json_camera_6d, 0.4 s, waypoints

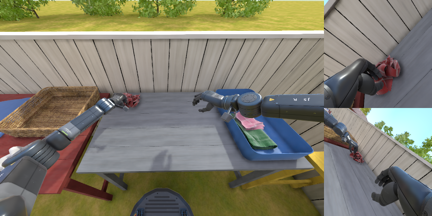R 190 -7 569, -27 40 87, -58 -79 18, 27, tips 15 26 124, 21 68 125, 4 67 125, -12 68 121, -28 70 110. L -278 -34 791, -6 35 94, -20 92 -35, 11, tips 15 -34 124, 21 -60 125, 4 -60 126, -12 -60 122, -28 -62 109. Base. Head 0 43. Camera 1383, 0 -70 -71
{"right": {"position": [0.190, -0.007, 0.569], "rotation": [-0.765, 0.461, -0.450, -0.584, -0.791, 0.183], "gripper": 0.027, "thumb": [0.015, 0.026, 0.124], "index": [0.021, 0.068, 0.125], "middle": [0.004, 0.067, 0.125], "ring": [-0.012, 0.068, 0.121], "little": [-0.028, 0.070, 0.110]}, "left": {"position": [-0.278, -0.034, 0.791], "rotation": [0.979, 0.204, -0.017, -0.197, 0.916, -0.350], "gripper": 0.011, "thumb": [0.015, -0.034, 0.124], "index": [0.021, -0.060, 0.125], "middle": [0.004, -0.060, 0.126], "ring": [-0.012, -0.060, 0.122], "little": [-0.028, -0.062, 0.109]}, "base": [0.000, 0.000, 0.000], "head": [0.000, 0.750]}

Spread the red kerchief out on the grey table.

{"right": {"position": [0.189, -0.007, 0.569], "rotation": [-0.765, 0.461, -0.450, -0.584, -0.791, 0.182], "gripper": 0.026, "thumb": [0.015, 0.026, 0.124], "index": [0.021, 0.068, 0.125], "middle": [0.004, 0.067, 0.125], "ring": [-0.012, 0.067, 0.121], "little": [-0.028, 0.069, 0.109]}, "left": {"position": [-0.278, -0.024, 0.803], "rotation": [0.976, 0.216, 0.011, -0.199, 0.919, -0.340], "gripper": 0.010, "thumb": [0.015, -0.034, 0.124], "index": [0.021, -0.059, 0.125], "middle": [0.004, -0.060, 0.126], "ring": [-0.012, -0.060, 0.122], "little": [-0.028, -0.063, 0.109]}, "base": [0.000, 0.000, 0.000], "head": [0.000, 0.750]}
